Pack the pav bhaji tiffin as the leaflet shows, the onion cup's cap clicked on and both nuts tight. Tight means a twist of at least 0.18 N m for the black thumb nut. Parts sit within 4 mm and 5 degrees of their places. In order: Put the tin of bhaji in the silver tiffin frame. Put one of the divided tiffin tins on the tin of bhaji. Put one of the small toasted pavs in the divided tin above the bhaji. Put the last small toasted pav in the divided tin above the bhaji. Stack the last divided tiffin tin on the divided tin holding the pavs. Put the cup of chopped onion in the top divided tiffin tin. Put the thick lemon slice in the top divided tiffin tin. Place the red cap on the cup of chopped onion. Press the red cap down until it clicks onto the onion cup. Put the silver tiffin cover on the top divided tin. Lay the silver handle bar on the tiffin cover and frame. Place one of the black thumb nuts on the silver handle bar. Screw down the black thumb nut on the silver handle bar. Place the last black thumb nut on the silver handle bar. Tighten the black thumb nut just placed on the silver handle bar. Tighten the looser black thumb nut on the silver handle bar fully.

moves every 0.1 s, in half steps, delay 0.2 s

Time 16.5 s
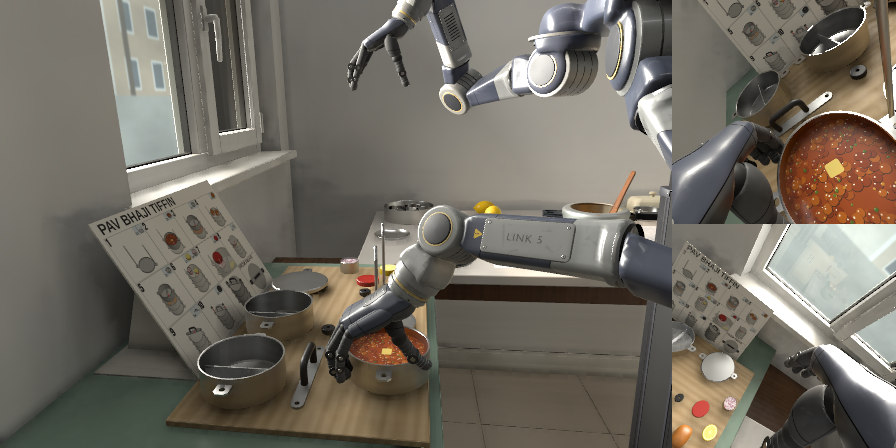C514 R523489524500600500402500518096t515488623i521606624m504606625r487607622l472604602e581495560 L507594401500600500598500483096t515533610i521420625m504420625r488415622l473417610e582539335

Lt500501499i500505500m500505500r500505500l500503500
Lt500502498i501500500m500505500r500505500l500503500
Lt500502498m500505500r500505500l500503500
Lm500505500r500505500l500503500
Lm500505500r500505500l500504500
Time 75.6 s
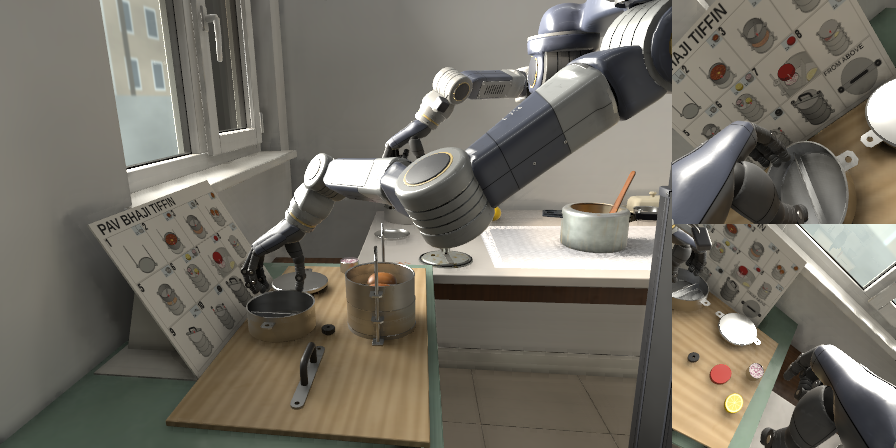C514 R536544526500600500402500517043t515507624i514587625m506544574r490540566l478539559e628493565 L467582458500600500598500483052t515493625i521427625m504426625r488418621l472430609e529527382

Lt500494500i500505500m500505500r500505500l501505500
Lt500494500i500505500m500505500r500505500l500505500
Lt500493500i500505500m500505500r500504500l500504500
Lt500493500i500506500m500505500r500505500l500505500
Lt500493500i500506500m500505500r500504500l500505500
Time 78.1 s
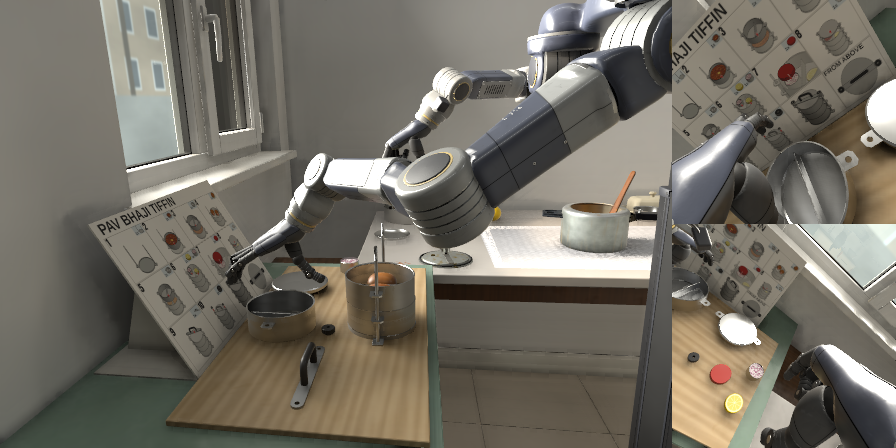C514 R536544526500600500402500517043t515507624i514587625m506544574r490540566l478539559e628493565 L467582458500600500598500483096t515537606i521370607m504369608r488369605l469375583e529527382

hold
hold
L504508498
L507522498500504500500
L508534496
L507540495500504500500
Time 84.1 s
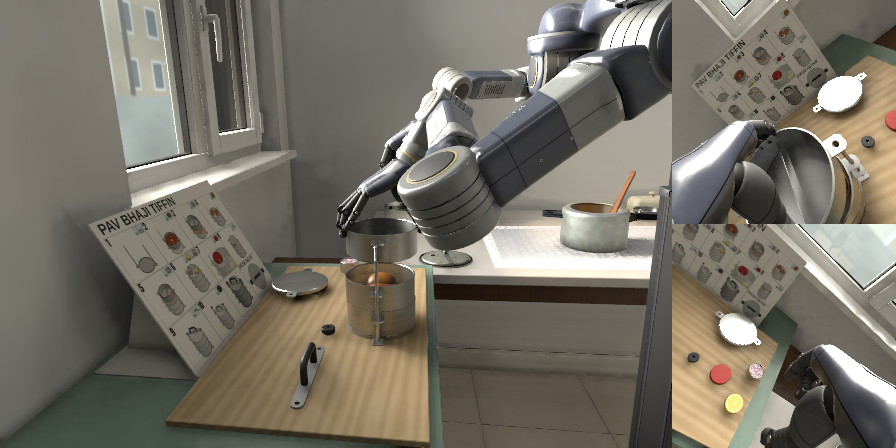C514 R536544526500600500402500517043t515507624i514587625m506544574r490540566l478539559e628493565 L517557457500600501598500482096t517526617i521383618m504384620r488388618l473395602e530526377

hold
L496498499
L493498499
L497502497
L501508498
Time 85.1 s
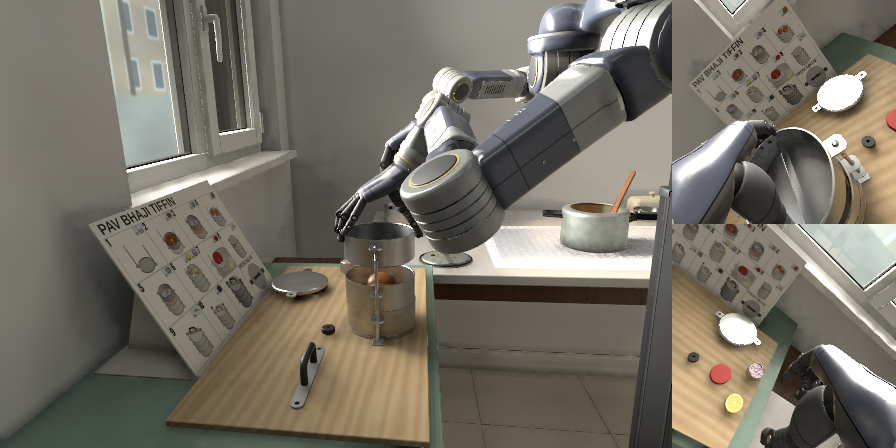C514 R536544526500600500402500517043t515507624i514587625m506544574r490540566l478539559e628493565 L516560457500600501598500482096t517525617i522383618m504384621r488387618l473395602e530527376

hold
L501508498
L501520498
L503530497
L503534497e508508491
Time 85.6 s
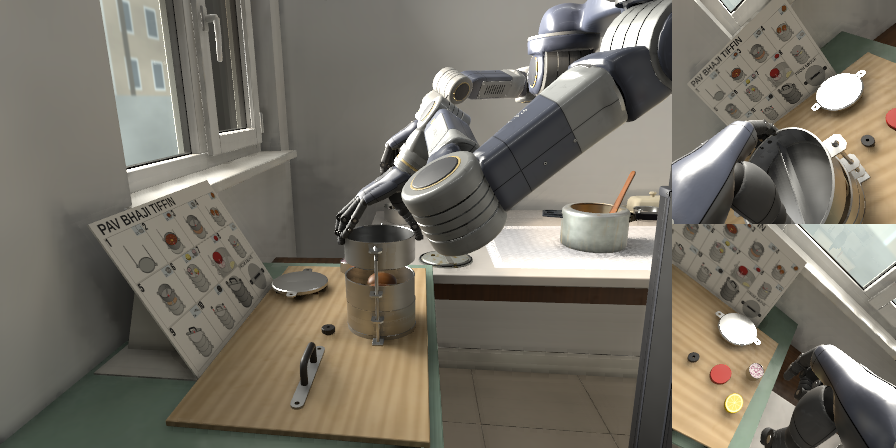C514 R536544526500600500402500517043t515507624i514587625m506544574r490540566l478539559e628493565 L516562457500600501598500482096t517525617i522383618m504384621r488387618l473395602e531528376

L500526497i498519506
L501514498
hold
L503500497
hold
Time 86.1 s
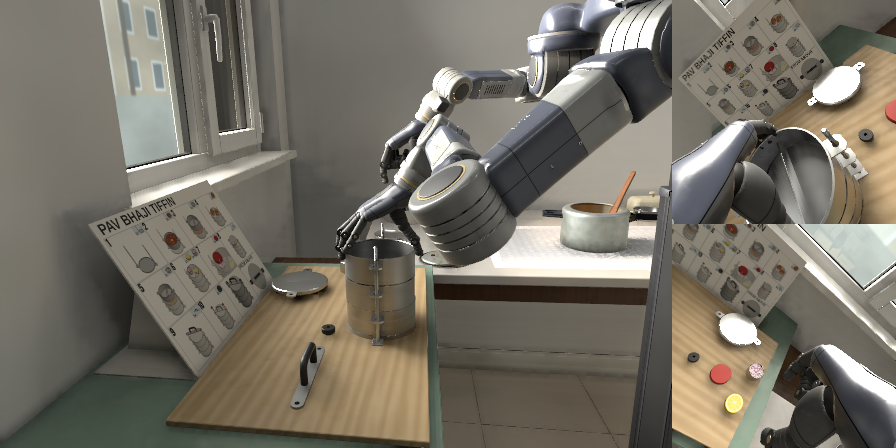C514 R536544526500600500402500517043t515507624i514587625m506544574r490540566l478539559e628493565 L516568457500600501598500482096t517525617i522383618m504384621r488387618l473395602e533530375

hold
R487498500 L501498498t500492503i498514505m501510502r502507502
R466498503 Lt497498501i499505502m500503501r501502501l500499500
R440500508 Lt499501500i500499500m500499500r500499500
R417506513e418504508 L501496498t497502499i500498499m500498499r500498499l500498499
R407520512e414510505 L501484498t501503497i500498498m500497497r500497498l500497498
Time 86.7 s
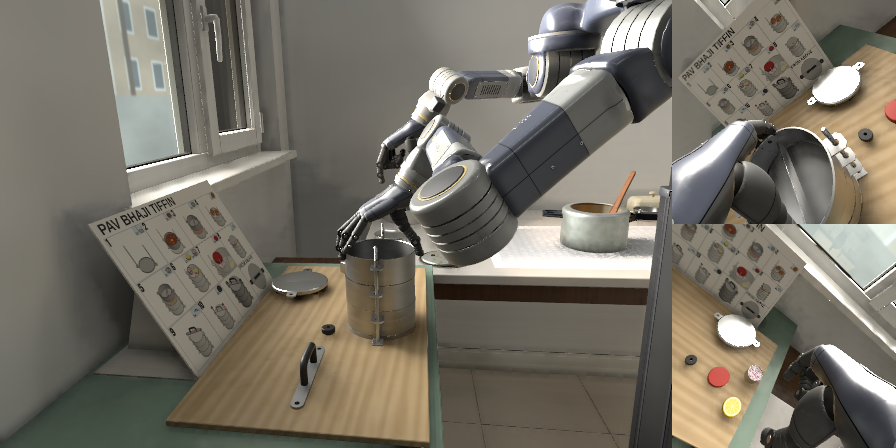C514 R531544527500600500402500517043t515507624i514587625m506544574r490540566l478539559e621493567 L516568457500600501598500482096t519526617i522382617m504383620r488386618l472394601e533530375

R410534512e419518498 L501464496t501503496i500497497m500496496r500497498l500496497
R422554511e431530493 L503436487t499507493i500490491m500490491r500488490l499487489
R437572511e445542489 L501414473t497507492m500489490r500490492l498484485
R459588506e465552487 L500416449m500492493
R477598502e477556484 L497432425i499498498m500497497r500494494l498495494
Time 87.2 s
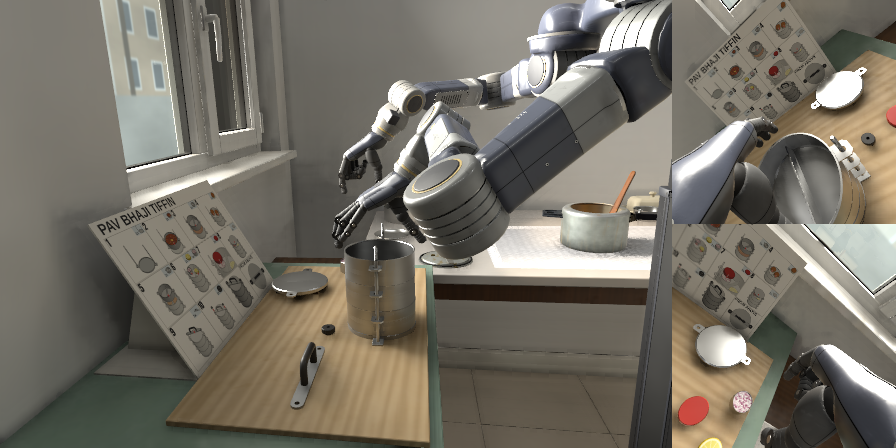C514 R507554531501600500402501517043t515507624i514587625m506544574r490540566l478539559e601499566 L516558456500600501598500482096t517533610i522374611m504375613r488378612l472385595e530526375

R490600500 L495458405l499497496
R500594497 L495480395
R503570497 L496492391e560506394
R503544497 L494496390e575502396
R501520498 L494500390e591506401
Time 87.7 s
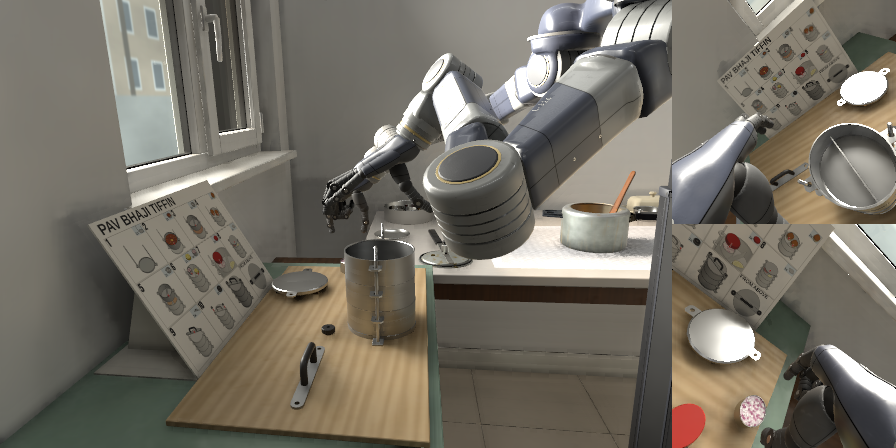C514 R502580531500600500401500517043t515507624i514587625m506544574r490540566l478539559e598514561 L514545433500600501598501482096t516537606i521371607m504370608r487370604l470377586e538524352

L495502393e603506411
L495500393e610504425
R503498500 L494498390e615502439
L495500393e613498453
L494500400
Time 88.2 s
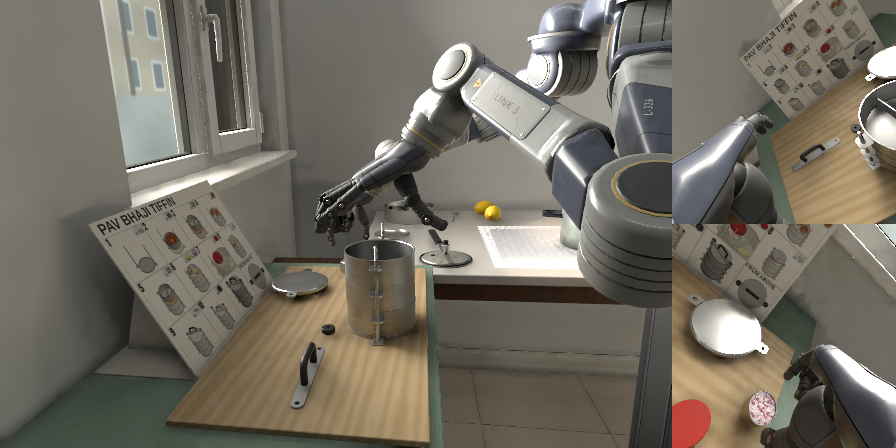C514 R502584531500600500402500517043t515507624i514587625m506544574r490540566l478539559e598515561 L512545407500600501598500482096t516537606i521370607m504370608r488369604l470377586e561525332

L497500425
L498500452
L499498476
hold
hold
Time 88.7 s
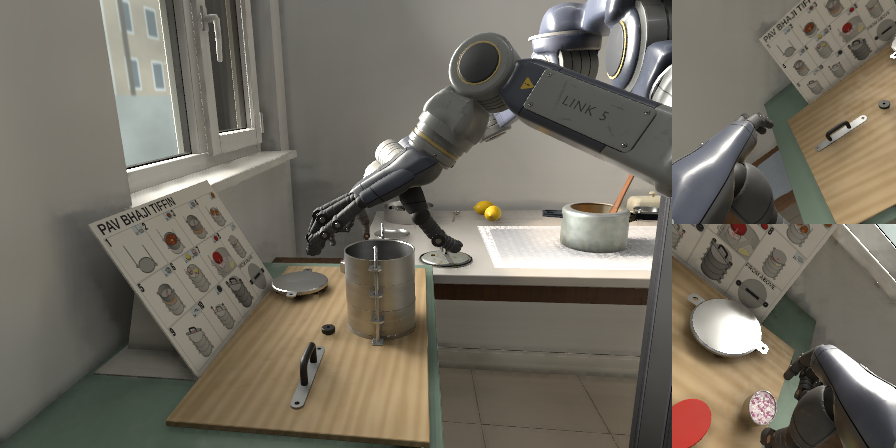C514 R503584531500600500402500517043t515507624i514587625m506544574r490540566l478539559e598515561 L511545383500600501598500482096t515537606i521370607m504370608r488369604l470377586e585526324

hold
L503500500
hold
R502498501 L503502500
hold
L502500501
hold
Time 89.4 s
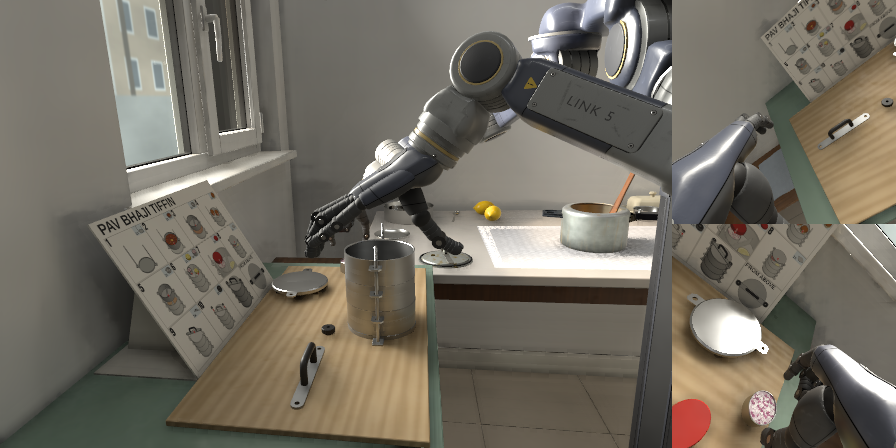C514 R502584531500600500402500517043t515507624i514587625m506544574r490540566l478539559e598515561 L511546383500600501598500482096t516537606i521370607m504370608r488369604l470377586e586526324

hold
R502516501
R500534503
R500546500e495520491
R501550498
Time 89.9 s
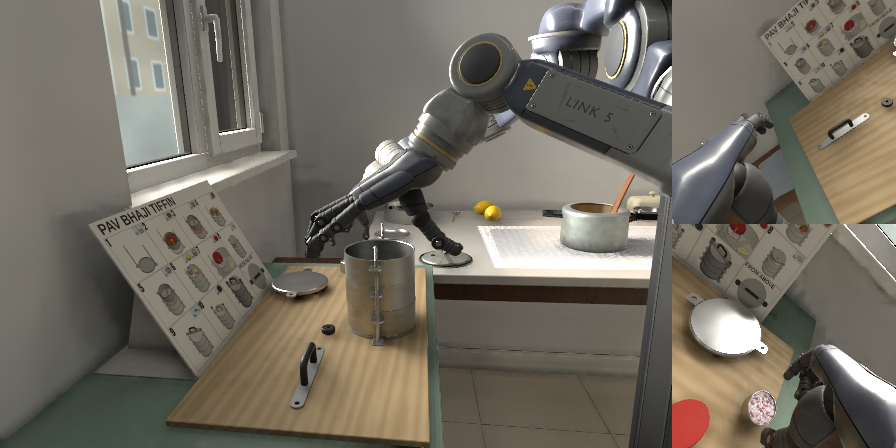C514 R502586532500600500402500517043t515507624i514587625m506544574r490540566l478539559e598517560 L511546383500600501598500482096t516537606i521370607m504370608r488369604l470377586e585526324

R502544501 L503498500
R502534501
R503518500
hold
hold
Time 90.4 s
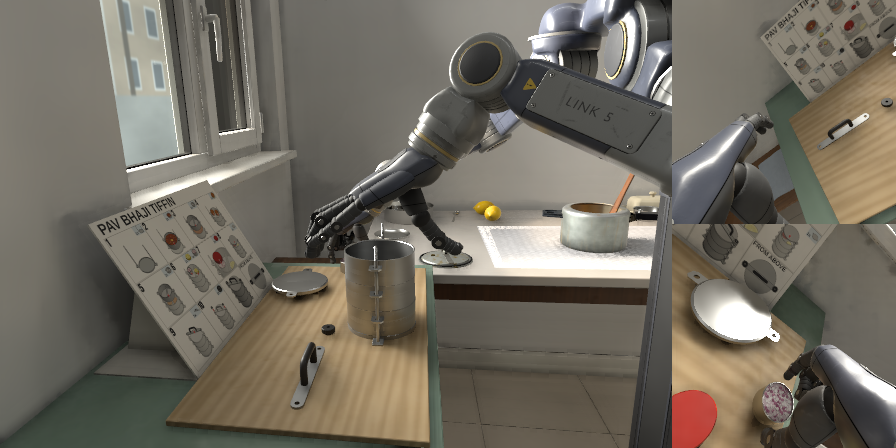C514 R502597532500600500402500517043t515507624i514587625m506544574r490540566l478539559e597522557 L511545383500600501598500482096t516537606i521370607m504370608r488369604l470377586e585526324

hold
Rt500505500i500495500
hold
Ri500495500
Rt500504500i500495500
Ri500495500
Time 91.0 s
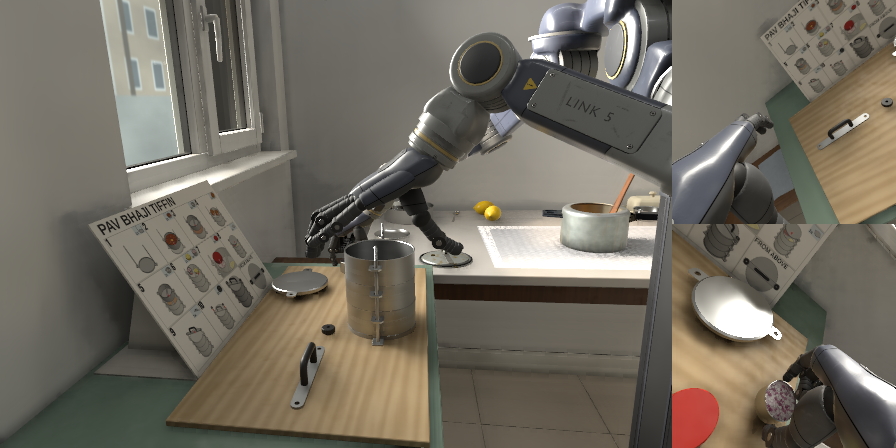C514 R502597532500600500402500517036t515511624i514582625m506544574r490540566l478539559e598522557 L511545383500600501598500482096t516537606i521370607m504370608r488369604l470377586e585526324

Rt500504500i500495500
Rt500504500i500495500
Rt500504500i500495500
Rt500499500i500498500
Rt501504499i501494499
Rt501510499i502489498m500500497r500500497l501501498
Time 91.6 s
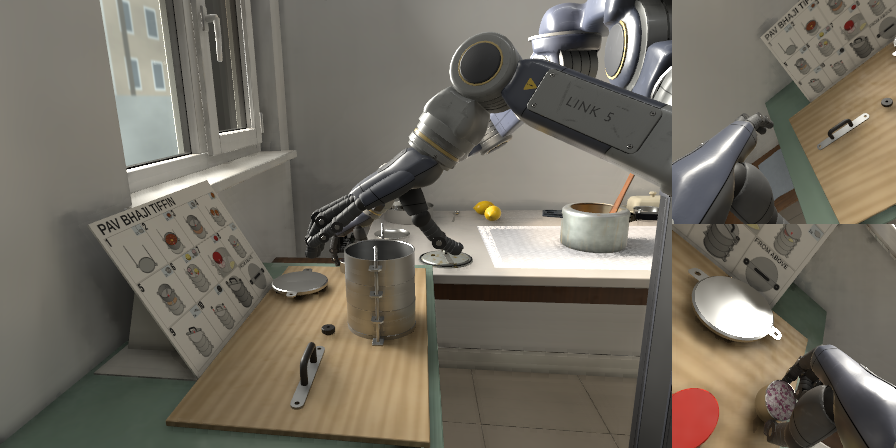C514 R502597532500600500402500517029t515515624i515575625m506544574r490540566l478539559e598522557 L511545383500600501598500482096t516537606i521370607m504370608r488369604l470377586e585526324

Rt501515498i502486497
Rm500500497r500500497l501500497
Rt501515498i501486498m500500497r500500497l500500498
Rm500500497r500500497l500500498
Rm500500497r500500497l500500498
Rm500500497r500500497l501501498
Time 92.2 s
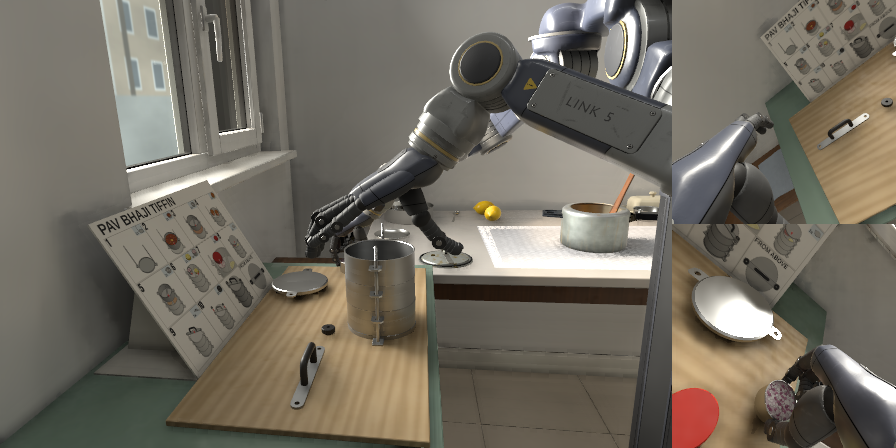C514 R502597532500600500402500517027t515517624i515574625m506544569r490540561l479540556e598522557 L511545383500600501598500482096t516537606i521370607m504370608r488369604l470377586e585526324

R501490498
R501476498m500500497r500501498l500501498
R502452501
R502422501e499456520
R503402500m500501498r499501499l500501498e498442524
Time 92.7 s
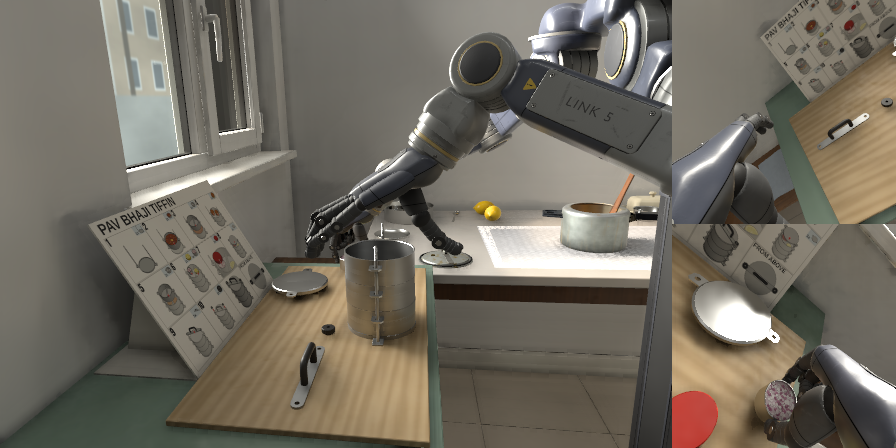C514 R502592532500600500402500517027t515517624i515574626m506544565r491541558l479541553e598520559 L511545383500600501598500482096t516537606i521370607m504370608r488369604l470377586e585526324

R504396498e498440522
R504396493e496442517
R503398484r500501499e491444514
R505404468e487450510
R508412449e476456504
